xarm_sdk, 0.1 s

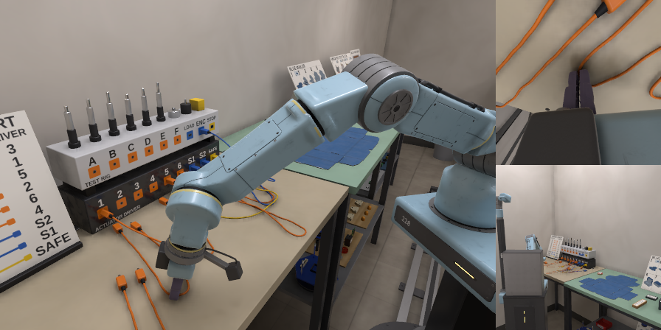R 762 75 876, 25 -3 -97, -15 -99 0, 3. Base. Camera 733 525 1325, -20 -89 -41, -98 22 1
arm.set_servo_cartesian([762.5, 74.8, 876.4, -179.8, -14.8, -8.7])
arm.set_gripper_position(30)
base.move(0.0, 0.0, 0.0)

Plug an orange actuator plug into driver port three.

arm.set_servo_cartesian([758.7, 85.0, 882.1, -179.8, -14.8, -13.5])
arm.set_gripper_position(0)
base.move(0.1, 0.0, 0.0)
